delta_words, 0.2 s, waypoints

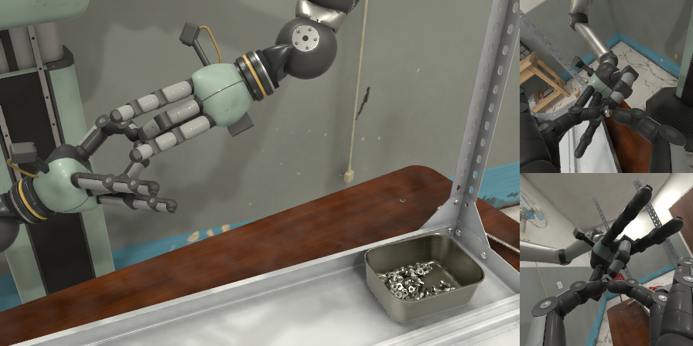R -148 328 591, 88 -43 22, 38 32 -87, 3, tips 0 -12 129, 23 96 135, 0 9 130, -23 96 135. L -148 327 589, -88 43 -21, 2 47 88, 14, tips 0 17 129, 23 -103 129, 0 -15 130, -23 -99 132. Camera 1313, 0 54 84, 100 0 0

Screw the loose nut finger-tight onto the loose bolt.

R right 0 close 3t500501499i500500500m500498500r500500500 L right 0 tipaway 0 close 1t500499500i500500501m500501500r500496496
